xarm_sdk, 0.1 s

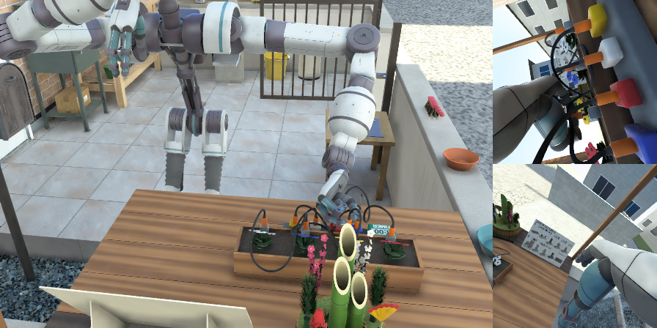R 598 69 566, 1 0 -100, 100 0 1, 119, tips 21 -14 152, 30 130 154, 6 130 155. L 651 678 146, 75 61 -28, -66 74 -14, 1, tips 24 -41 134, 28 -69 136, 9 -56 78. Camera 1709 598 926, -85 -17 -50, -19 98 -2
right.set_servo_cartesian([597.6, 68.7, 566.2, 179.6, 0.1, 90.1])
right.set_gripper_position(850)
right.move_thumb(21.3, -13.6, 151.9)
right.move_index(30.0, 129.6, 153.6)
right.move_middle(5.7, 130.3, 154.5)
left.set_servo_cartesian([650.8, 678.0, 146.2, -153.0, 72.0, -112.7])
left.set_gripper_position(11)
left.move_thumb(23.5, -40.8, 133.5)
left.move_index(27.7, -69.1, 136.3)
left.move_middle(9.0, -56.3, 78.1)

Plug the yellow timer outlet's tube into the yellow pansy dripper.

right.set_servo_cartesian([597.6, 69.0, 566.1, 179.6, 0.1, 90.1])
left.set_servo_cartesian([650.9, 678.1, 142.9, -152.7, 72.1, -112.4])
left.set_gripper_position(0)
left.move_thumb(25.0, -50.3, 129.5)
left.move_index(29.1, -59.1, 131.3)
left.move_middle(9.0, -56.3, 78.0)
